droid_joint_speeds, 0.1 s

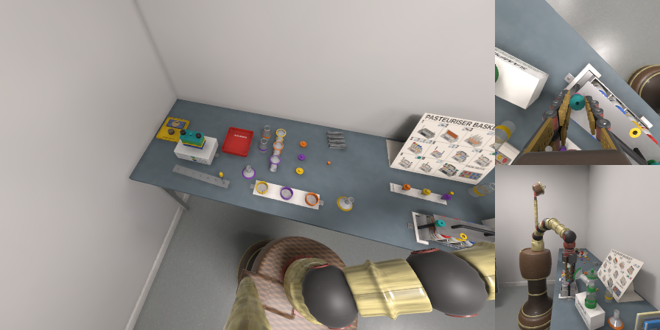R joints 62 62 9 37 0 73 69, 428 -738 132, 0 0 -100, -75 66 0, 26. Torso joints 280. Base. Camera 38 199 894, 45 15 -88, 30 -95 -1

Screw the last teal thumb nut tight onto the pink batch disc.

[0.01, 0.02, -0.02, -0.02, 0.03, 0.01, 1.78, 0.85, 0.000, 0.000, 0.000, 0.00]
